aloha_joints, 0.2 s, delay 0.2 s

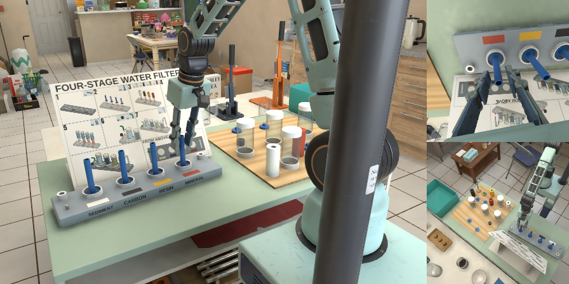R joints -12 15 -4 114 6 35 -10, 518 84 114, 26 8 -96, -25 97 1, 34. Torso joints 347. Base. Camera -299 415 483, 81 -43 -39, -47 -88 -2
[-0.201, 0.269, -0.061, 1.991, 0.098, 0.616, -0.182, 0.25, 0.347, 0.000, 0.000, 0.000]

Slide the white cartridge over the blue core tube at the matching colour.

[-0.195, 0.153, -0.123, 1.965, 0.045, 0.808, -0.045, 0.33, 0.347, 0.000, 0.000, 0.000]
